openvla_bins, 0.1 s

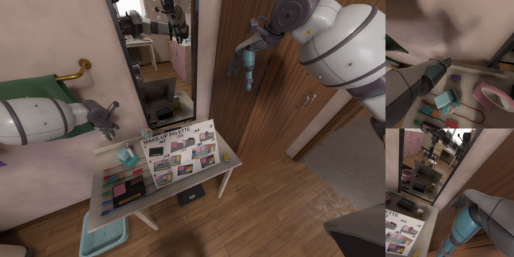R 193 -206 530, 0 71 70, -22 -68 70, 119, tips 21 -14 152, 30 130 154, 6 130 155. L -410 68 766, 48 68 56, 79 -6 -61, 35, tips 73 -128 92, 37 -177 120, 6 -190 126. Base. Camera 760, 0 -71 -70

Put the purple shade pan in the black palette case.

128 128 128 128 128 128 255 128 128 128 128 128 128 128 128 128 126 130 136 128 124 124 74 128 128 128 128 128 128 128 128 128 128 128 128
